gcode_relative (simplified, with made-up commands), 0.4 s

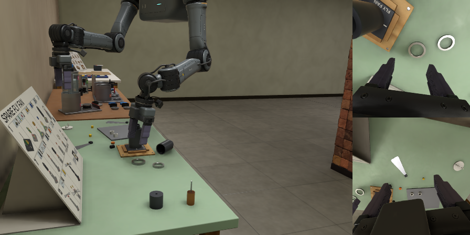R 541 22 260, 0 0 -100, 0 -100 0, 94. L 392 372 96, 16 -6 -98, -5 100 -7, 68. Base. Camera 960 1319 438, -60 -76 -23, -79 61 3

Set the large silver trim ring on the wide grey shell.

T2 G91 G1 X0.6 Y7.0 Z-38.1 A2.9 B8.3 C5.8 S67.8
